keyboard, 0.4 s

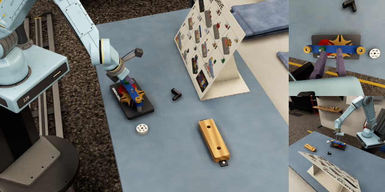R -121 951 1170, 40 87 28, 56 0 -83, 27. Camera 1064, -5 66 75, 100 7 0

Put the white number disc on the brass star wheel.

> d32 f7 s82 k12 q21 j11
